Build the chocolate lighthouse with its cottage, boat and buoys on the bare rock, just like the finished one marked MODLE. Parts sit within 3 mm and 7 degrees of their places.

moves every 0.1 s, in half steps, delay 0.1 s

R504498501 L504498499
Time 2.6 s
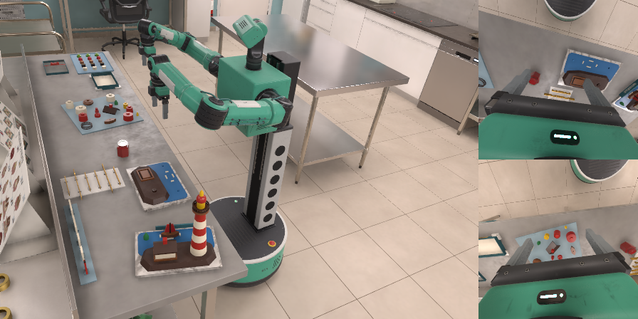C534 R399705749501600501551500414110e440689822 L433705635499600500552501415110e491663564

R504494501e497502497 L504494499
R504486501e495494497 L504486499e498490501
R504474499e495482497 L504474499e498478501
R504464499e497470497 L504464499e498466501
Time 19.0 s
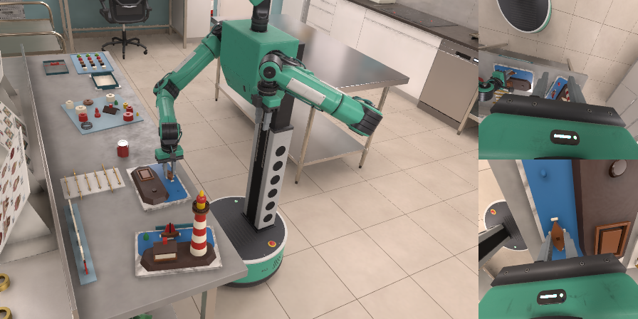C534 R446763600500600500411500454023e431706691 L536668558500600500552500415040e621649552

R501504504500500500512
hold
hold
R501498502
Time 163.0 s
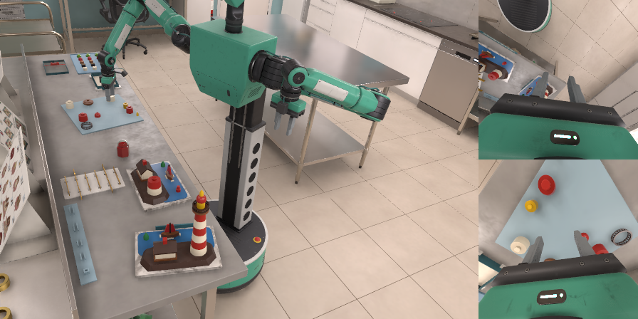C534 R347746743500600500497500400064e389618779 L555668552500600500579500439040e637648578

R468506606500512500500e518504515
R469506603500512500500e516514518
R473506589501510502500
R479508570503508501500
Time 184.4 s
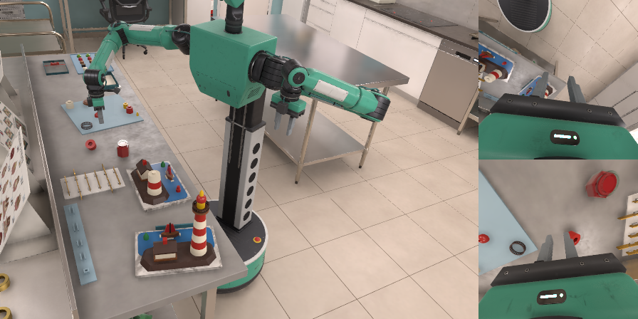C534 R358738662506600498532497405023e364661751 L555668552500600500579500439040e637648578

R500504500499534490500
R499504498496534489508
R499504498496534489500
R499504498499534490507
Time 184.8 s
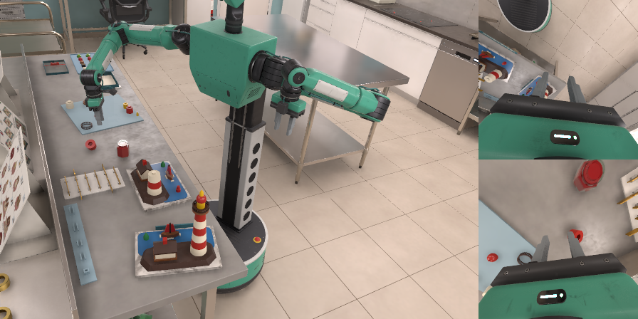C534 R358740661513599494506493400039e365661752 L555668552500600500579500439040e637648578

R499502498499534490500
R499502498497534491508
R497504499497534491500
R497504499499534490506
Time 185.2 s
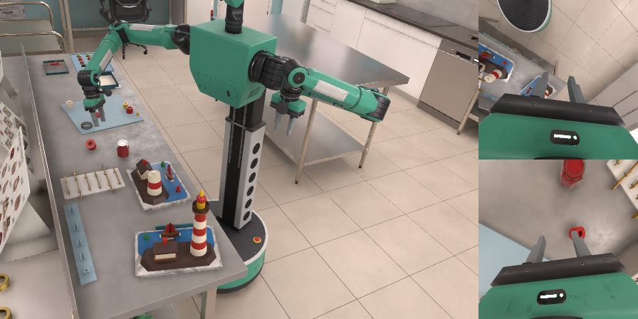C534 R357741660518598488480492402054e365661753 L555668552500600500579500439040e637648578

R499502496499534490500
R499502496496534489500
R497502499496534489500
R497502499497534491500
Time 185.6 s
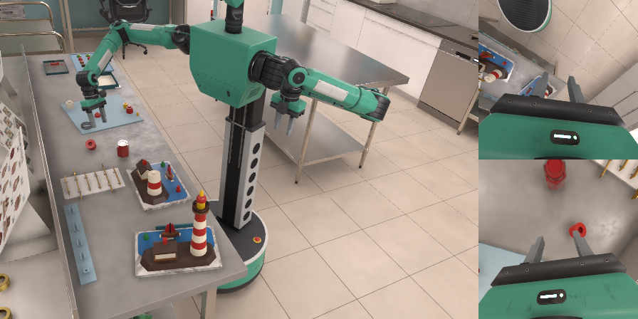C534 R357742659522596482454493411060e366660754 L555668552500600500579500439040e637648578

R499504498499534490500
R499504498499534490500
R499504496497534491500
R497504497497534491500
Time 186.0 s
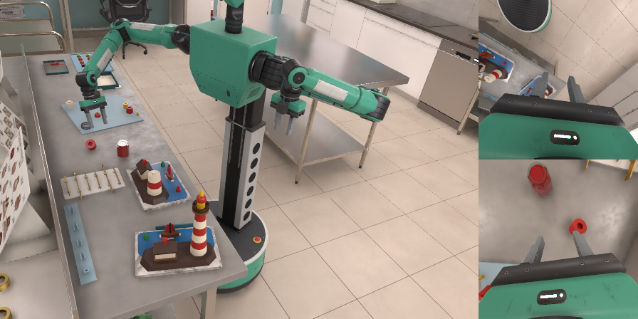C534 R356743659524594474433497426060e366659756 L555668552500600500579500439040e637648578

R495506497495534491500
R494508496493534492500
R494512496489532493500
R492514494487532494500
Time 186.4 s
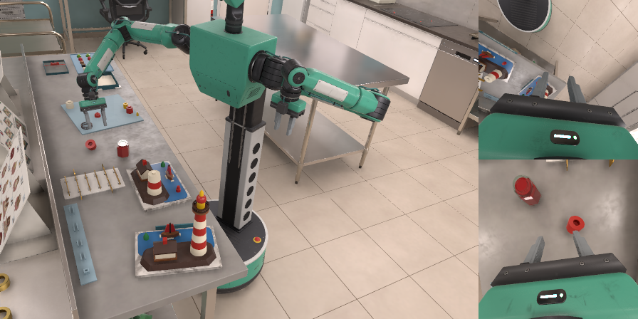C534 R355744657522591465416499446060e367658758 L555668552500600500579500439040e637648578

R492516494485532494500
R492518494486532496500
R492518494486534496500
R492516494486534496500
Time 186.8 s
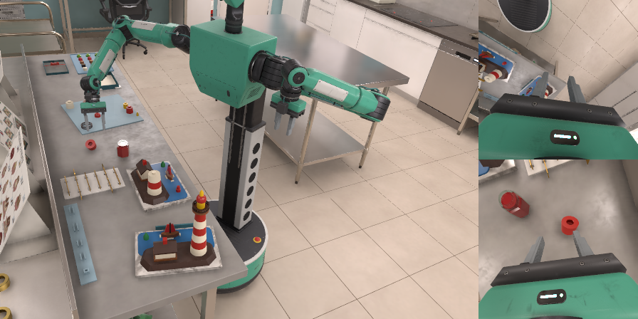C534 R352748656515586451405499469060e368657760 L555668552500600500579500439040e637648578

R492516494484532497500
R492516496486530496500
R493514498488528496500
R495512497491524497500
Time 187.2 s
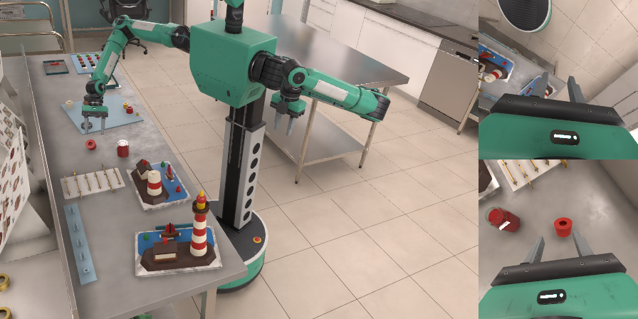C534 R350752654504580440400499493060e369657761 L555668552500600500579500439040e637648578

R497506499494514500500
hold
hold
hold
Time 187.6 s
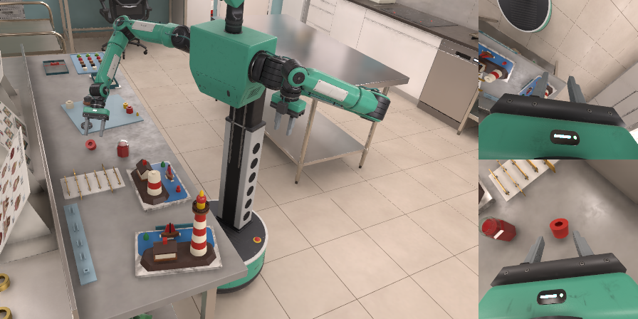C534 R349754654497577436400500505060e369657761 L555668552500600500579500439040e637648578

hold
hold
R501500502
hold
R501498502
R501498502
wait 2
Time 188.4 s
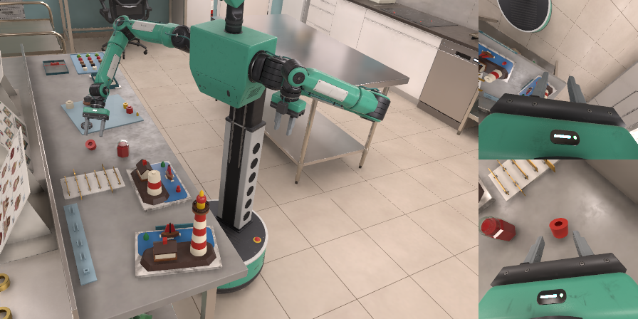C534 R349754654497577436400500504060e369657761 L555668552500600500579500439040e637648578

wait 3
R497514491500496500500
R492528482500492500500
R493536473e490542472
R498538469e489540468
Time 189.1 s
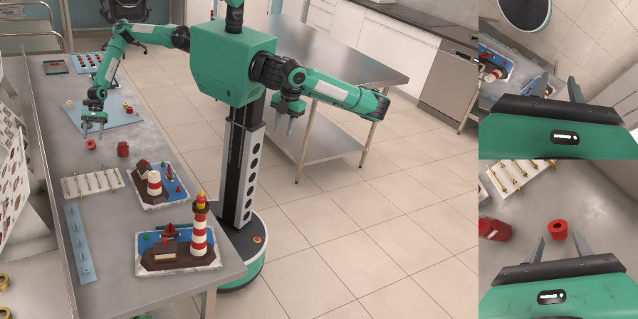C534 R348759651500577436400500501060e369661759 L555668552500600500579500439040e637648578

R501530472
R502520482
R502508493
hold
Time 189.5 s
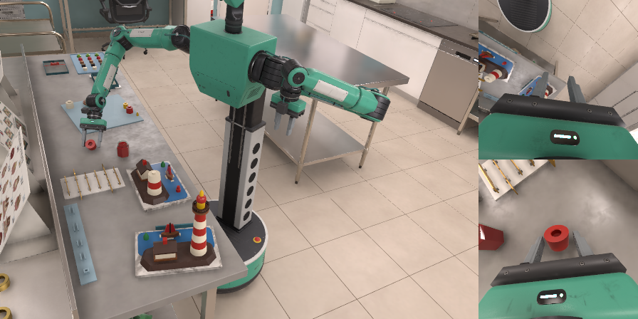C534 R348765646500577436400500501060e367668753 L555668552500600500579500439040e637648578

hold
R501500502500500500460
R501500502500500500460
R501498502500500500460
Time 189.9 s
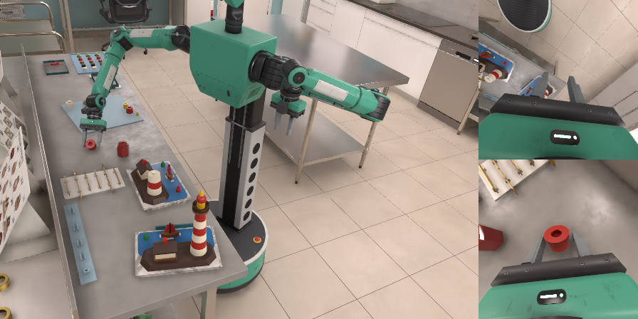C534 R348765646500577436400500501046e367669753 L555668552500600500579500439040e637648578

R501498502498500501490
R501498502498500501490
R501498502500500500490
hold
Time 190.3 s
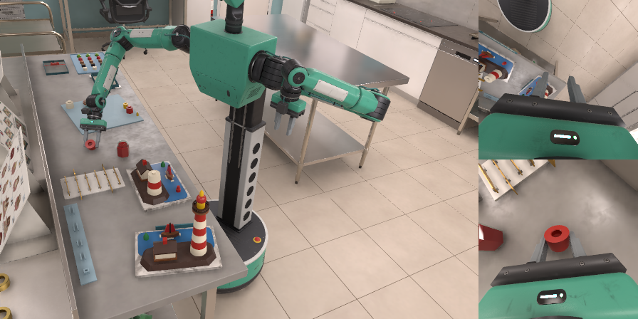C534 R348765646500577436400500501043e367669753 L555668552500600500579500439040e637648578

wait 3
R503492501
R501486502500498500500
R499486504506496500500
R500490506513492500500
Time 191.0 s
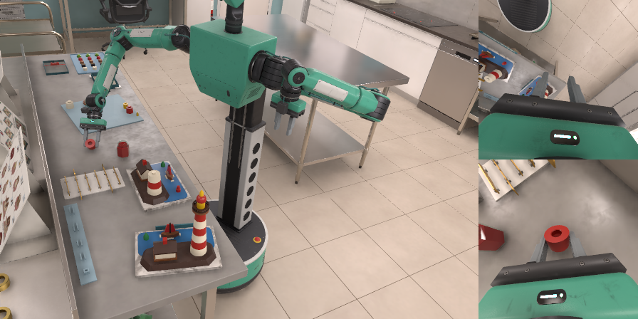C534 R348764646500577436400500500043e367668754 L555668552500600500579500439040e637648578

R497492509522486501500
R496492512528482503500
R494492515529482505500
R492494515529482505500
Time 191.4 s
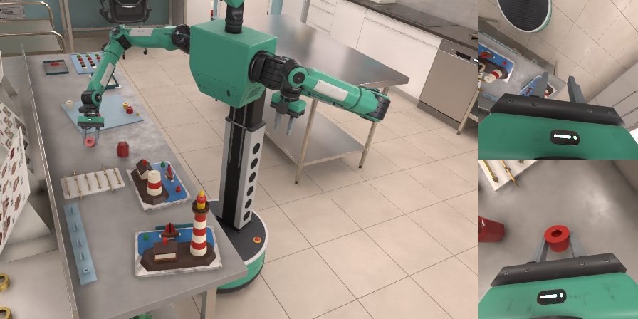C534 R347762648505586449400500491043e366667752 L555668552500600500579500439040e637648578

R492496515529484505500
R494496515530482507500
R494496515530482509500
R492498515530482509500
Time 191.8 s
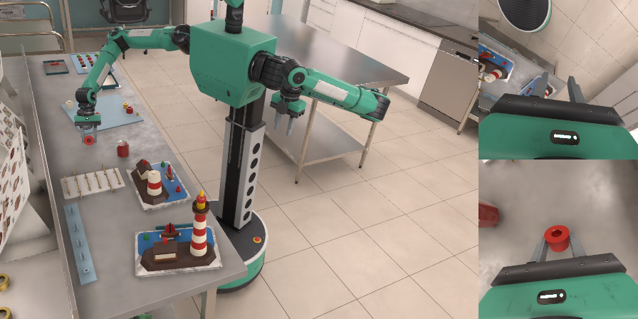C534 R345762651507595470403500478043e364669747 L555668552500600500579500439040e637648578

R495500516528482509500
R495500516527482510500
R492502515527482512500
R492504515530482513500
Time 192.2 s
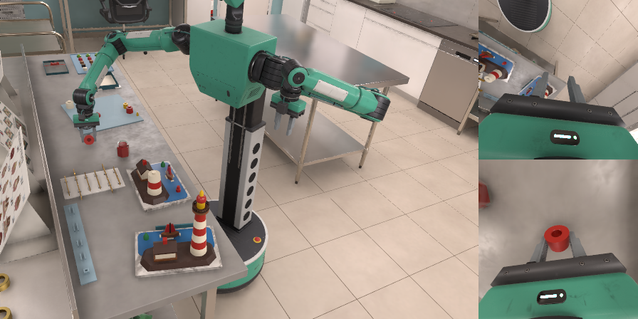C534 R344762654503600492407500464043e362671741 L555668552500600500579500439040e637648578

R494504513528482514500
R494504513526484514500
R494504513521486512500
R497502509513490508500
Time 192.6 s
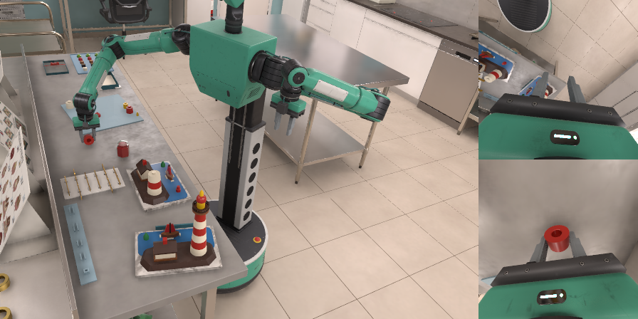C534 R342763657493599513412500452043e360674734 L555668552500600500579500439040e637648578

R500504506508496504500
R501508502
R500508500
R501506502
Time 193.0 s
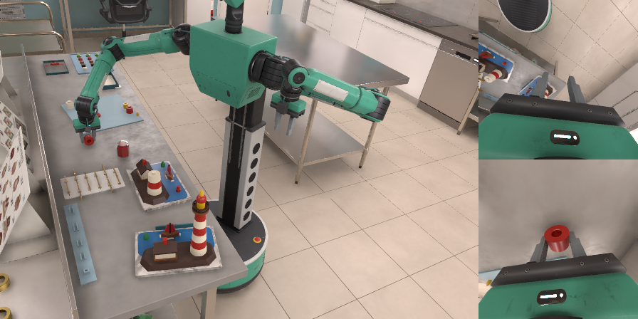C534 R341764658489598519414501448043e360676732 L555668552500600500579500439040e637648578

hold
hold
R501500502500500500515
hold
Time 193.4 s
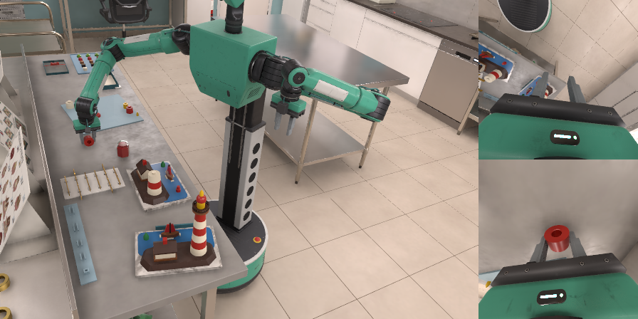C534 R341765658489598519414500448043e360676732 L555668552500600500579500439040e637648578

hold
hold
hold
hold
R503498501492500496500
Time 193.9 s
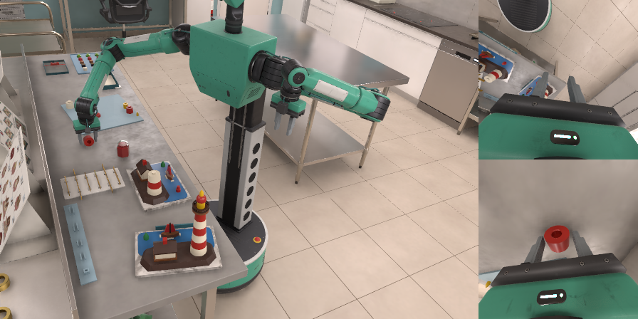C534 R341766658489598519414501448058e360676731 L555668552500600500579500439040e637648578

R502500499485500492500
R503500501479500488500
R503498501473500484500
R502498499470500480500
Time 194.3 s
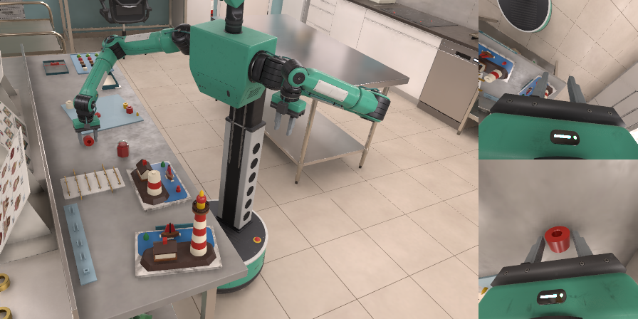C534 R342766658496600507414500448058e361674736 L555668552500600500579500439040e637648578

R503498501468500481500
R502496499468500481500
R504498499470498480500
R504498499468500481500
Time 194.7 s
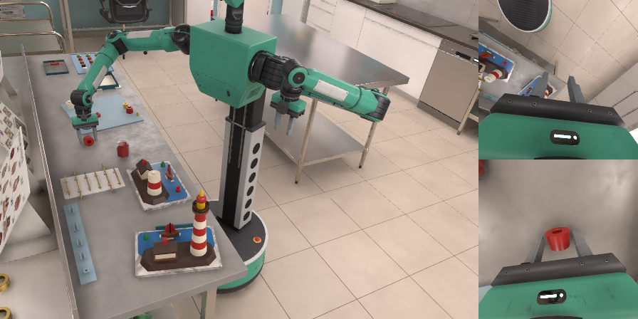C534 R342765657510598484415500448058e363671744 L555668552500600500579500439040e637648578

R502498499468500481500
R502496499468500481500
R504496499468500479500
R503498501470500480500
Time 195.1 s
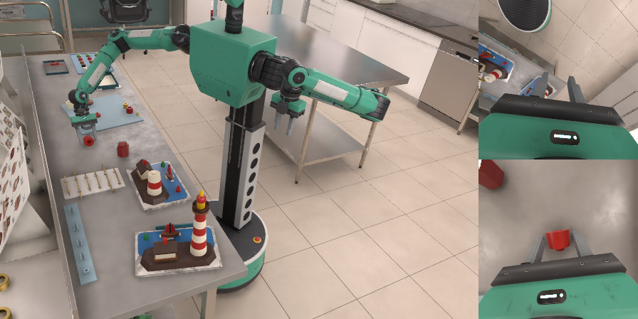C534 R342765657524589461415500448058e365670749 L555668552500600500579500439040e637648578

R503498501470500480500
R504496499468500481500
R502496499471500482500e506518500
R502496499476500485500
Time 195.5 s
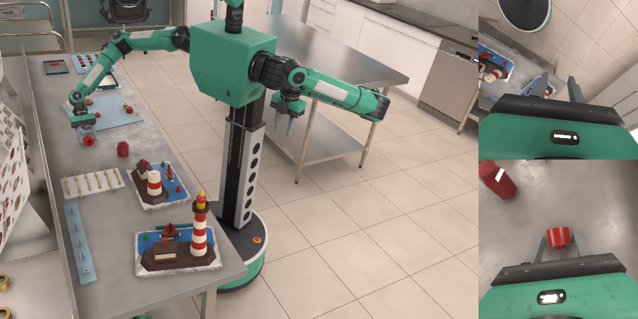C534 R342765656535574443415500448058e367673751 L555668552500600500579500439040e637648578

R502496499482500489500
R503498501490500495500
hold
hold
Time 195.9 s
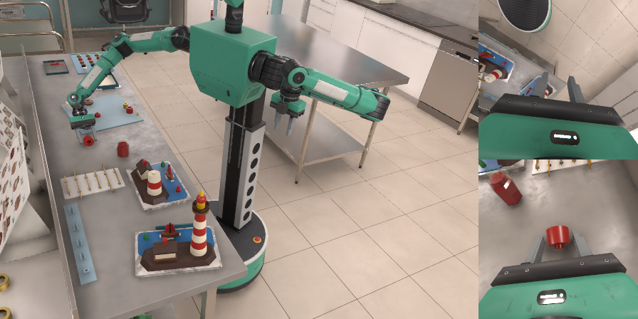C534 R342764656540565435415500448058e368676751 L555668552500600500579500439040e637648578

hold
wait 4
R503498501500500500460
R503498501500500500460
R501498502500500500460
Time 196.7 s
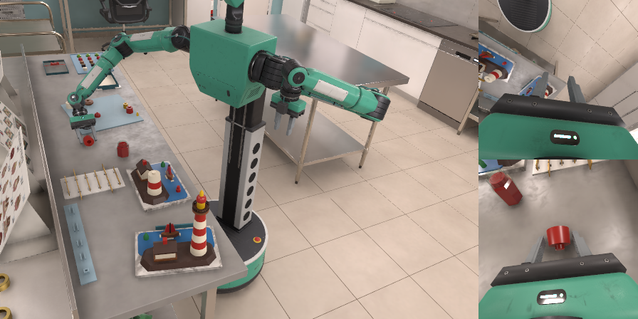C534 R342764656540565435415500448045e368676751 L555668552500600500579500439040e637648578

R501500502500500500490
R503500501500500500490
R503500501500500500490
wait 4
R503494501500502500500
R503488501
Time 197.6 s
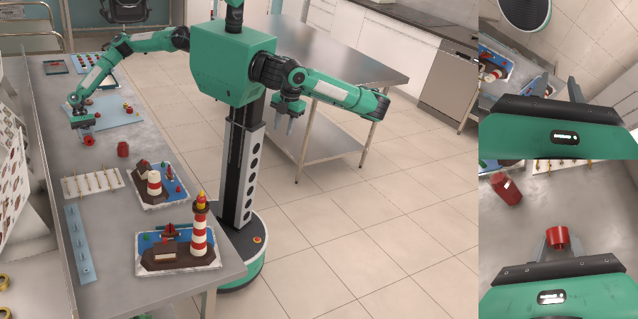C534 R342764656540565435415500448043e368676751 L555668552500600500579500439040e637648578

R500486500506500504500
R500490500513500508500
R501492502521500512500
R501492502527500516500
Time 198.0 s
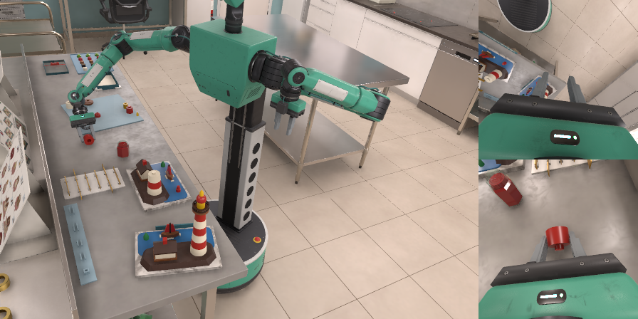C534 R342763656538569438414500448043e367673751 L555668552500600500579500439040e637648578

R501492502530498520500
R499492503530498520500
R499494504530500520500
R499494503530500520500
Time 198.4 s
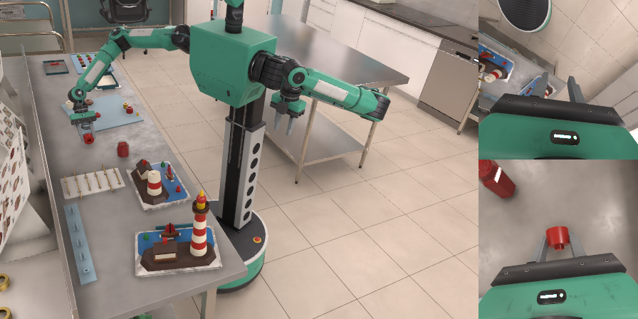C534 R342762657528585455415500448043e365668751 L555668552500600500579500439040e637648578

R501494502530500520500
R501496502532500519500
R499496503532500519500
R499496504532500519500
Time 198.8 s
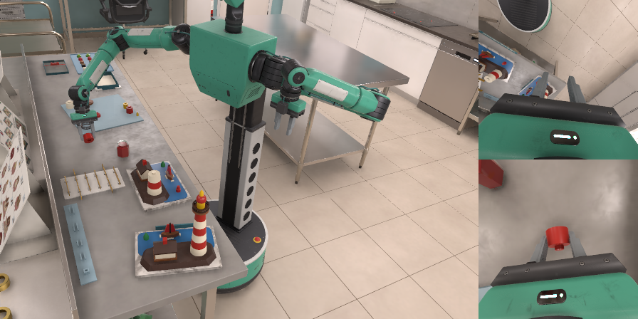C534 R342761657515596476415500448043e364667747 L555668552500600500579500439040e637648578

R499498504530500520500
R499498504530500521500
R501498502530500520500
R501500502530500520500
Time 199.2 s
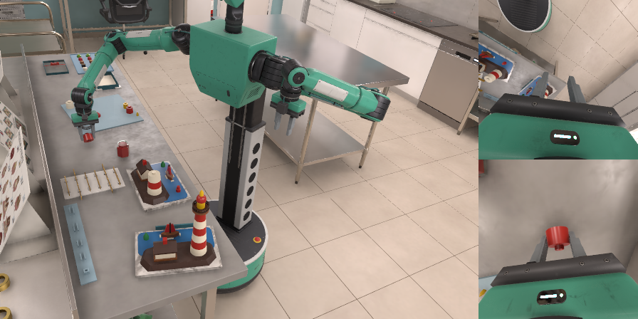C534 R342761658500600499414500448043e362670741 L555668552500600500579500439040e637648578

R499502504532500519500
R499502504532500519500
R499502503530500520500
R501504504530500520500
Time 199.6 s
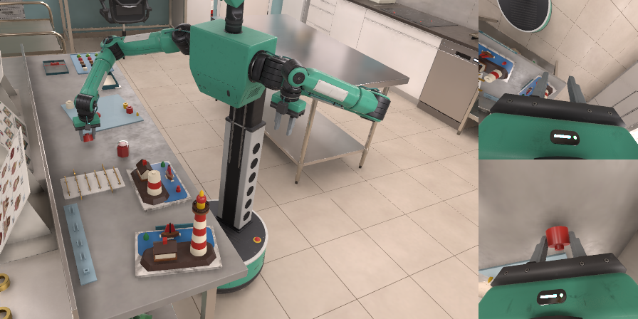C534 R341761658487597522414500448043e360675731 L555668552500600500579500439040e637648578

R501504504530500520500
R499502503530500520500
R499504504532500519500
R501504504530500520500
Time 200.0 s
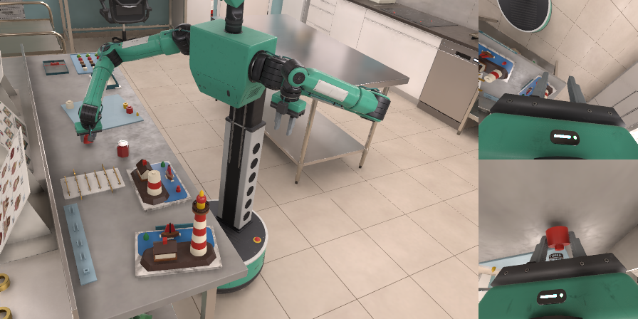C534 R341762659473586543414500448043e359680720 L555668552500600500579500439040e637648578

R501502502524500515500
R501502502516500511500
R501506502508500506500
R501508504
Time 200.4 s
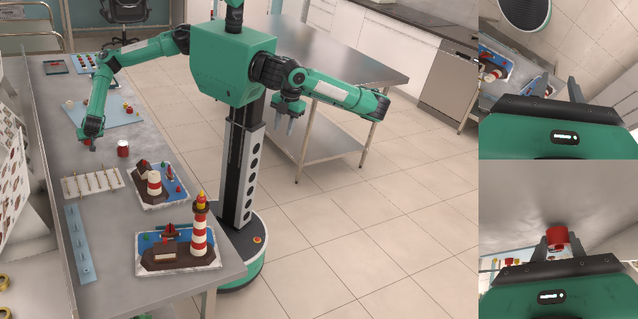C534 R341763659464573558414499448043e360684710 L555669552500600500579500439040e637648578

R501508504
R501506502
hold
hold
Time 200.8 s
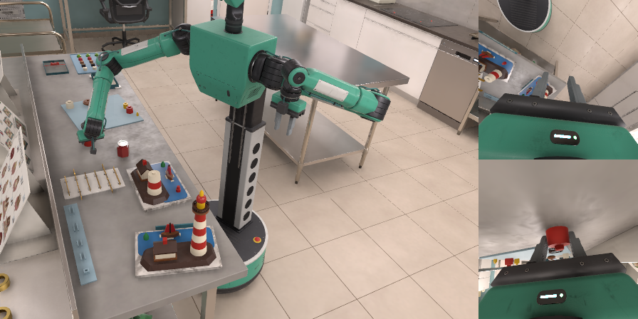C534 R341765659464572559414500448043e360685709 L555668552500600500579500439040e637648578

R501502502500500500516
hold
R501500502
hold
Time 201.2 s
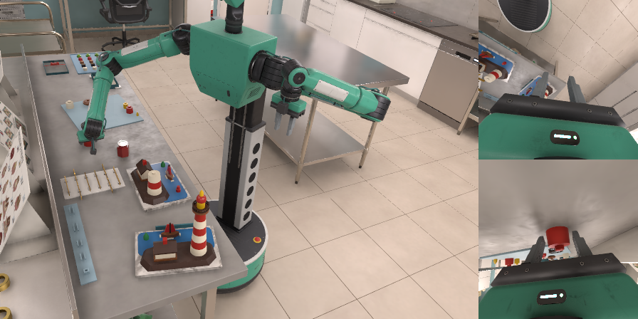C534 R341766659464572560414500448059e360686709 L555669552500600500579500439040e637648578

hold
hold
R501498502495496497500
R500500500489490493500
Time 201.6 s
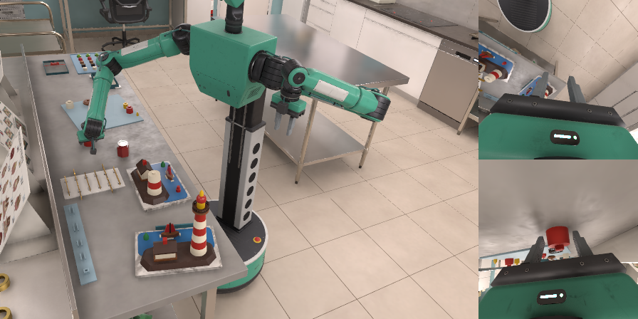C534 R341765659464572559415500448059e360686709 L555669552500600500579500439040e637648578

R501500502486486490500
R501498502481482487500
R500498500480480486500
R500500500480480484500
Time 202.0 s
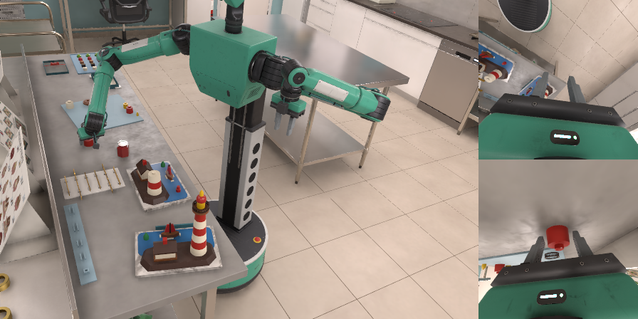C534 R341765659464581545421499438059e360682716 L555668552500600500579500439040e637648578

R502500499482480483500
R502498499482480483500
R502498499481480481500
R501500502483480480500
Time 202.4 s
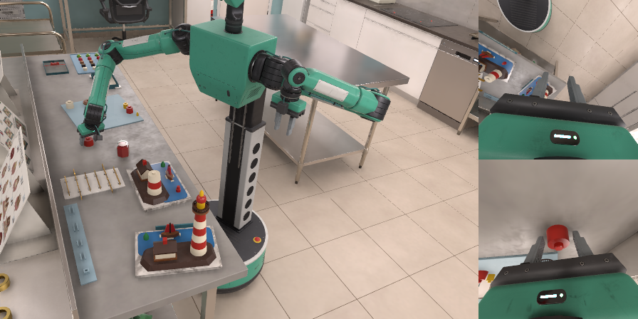C534 R341766658469591528432500427059e359678725 L555668552500600500579500439040e637648578

R503500501485480480500
R502498499485480480500
R502498499485480480500
R501498502487480479500
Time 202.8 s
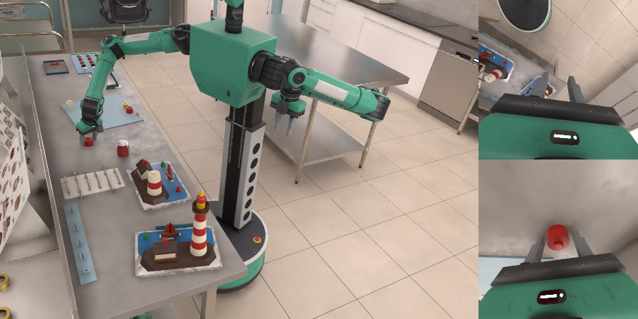C534 R341766658481597513444500417059e360674733 L555668552500600500579500439040e637648578

R503498501487480479500
R503498501489482479500
R503498501492486482500
R503498501493490485500
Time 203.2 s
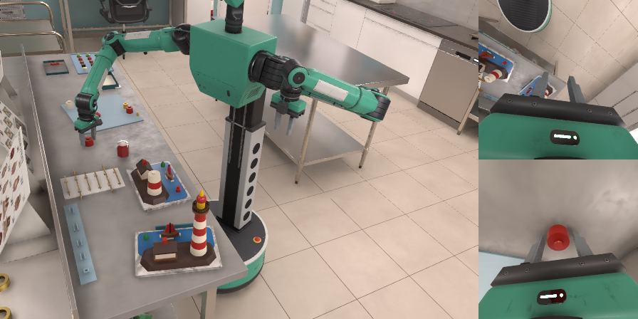C534 R341766658495600502456500410059e361671737 L555668552500600500579500439040e637648578

R503500501496494493500
hold
R501498502
hold
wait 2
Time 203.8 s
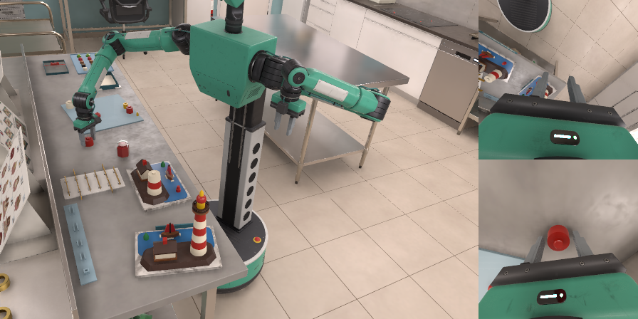C534 R341766658500600500459500409059e361670738 L555668552500600500579500439040e637648578

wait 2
R501498502500500500460
R501498502500500500460
R500498500500500500460
hold
R503498501500500500460
R503498501500500500490
R501498502500500500490
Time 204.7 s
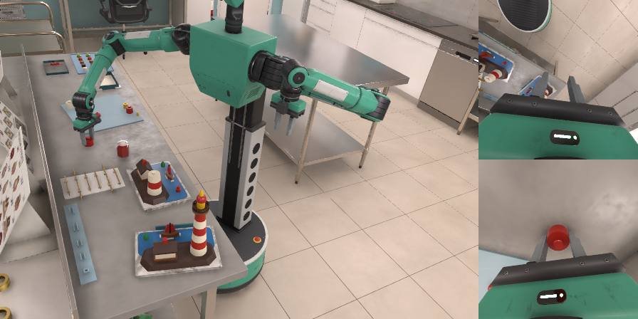C534 R341766657500600500459500409043e361670738 L555668552500600500579500439040e637648578

R501498502500500500490
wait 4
R503476501
R508454497500498500500
R521438482500492500500
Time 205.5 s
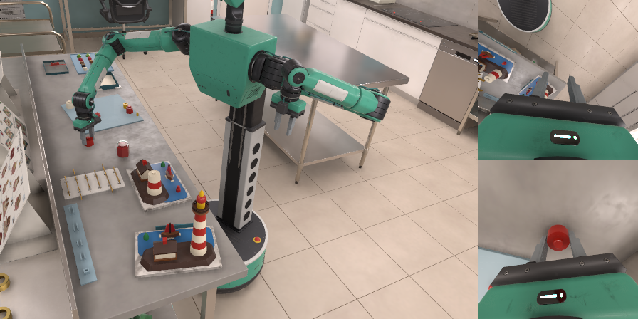C534 R342764657500600500459500409043e361670739 L555668552500600500579500439040e637648578

R541432465502486499500e491484486
R554428452502482499500
R561430444500480500500
R568440439500478500500
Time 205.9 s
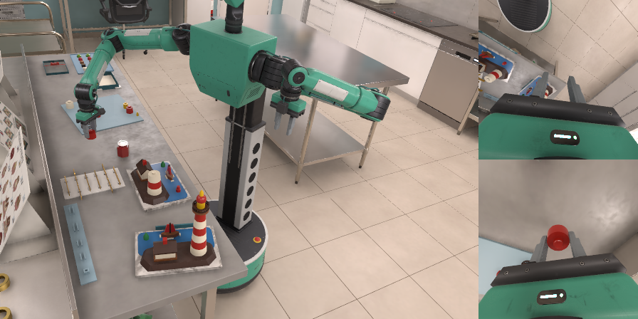C534 R349750650500600500468500405043e359666737 L555668552500600500579500439040e637648578

R573452435500474500500
R578466430500472500500
R581478426500472500500
R581482426500472500500
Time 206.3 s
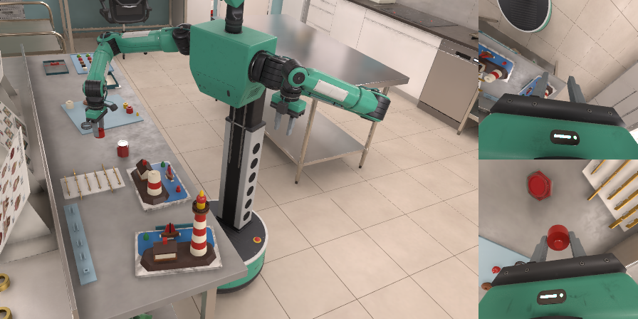C534 R365740635500600500487500401043e357669726 L555668552500600500579500439040e637648578

R581482428500472500500e495516411
R581482428500472500500
R581482428498474501500
R581482428497474499500
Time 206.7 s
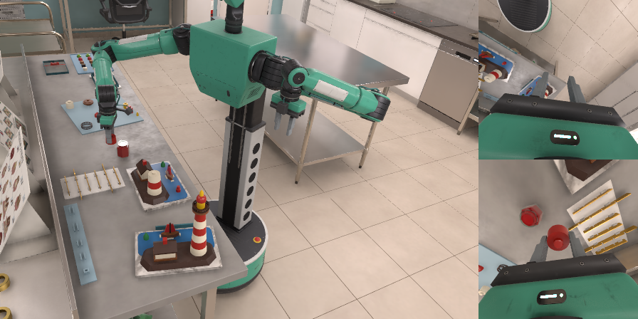C534 R382736619500600501508501400043e356673706 L555669552500600500579500439040e637648578

R581482426499472498500
R579484427500472500500
R581484428498472501500
R581482428498472501500
